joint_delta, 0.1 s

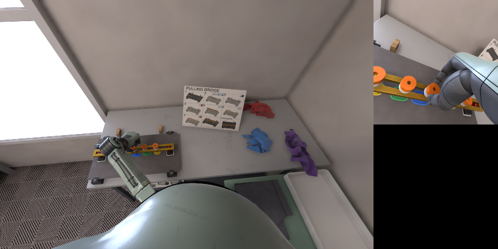R joints -54 16 89 -30 -83 54, 493 409 131, 0 1 -100, 100 -4 0, 14, tips 19 34 149, 20 79 150, 8 54 76, -14 52 67. Torso joints 836. Base. Head 10 53. Camera 103 13 948, 60 11 -80, 17 -98 0

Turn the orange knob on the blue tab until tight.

R475554420441404682486t503519495i503482495m500500500r500500500 E499500
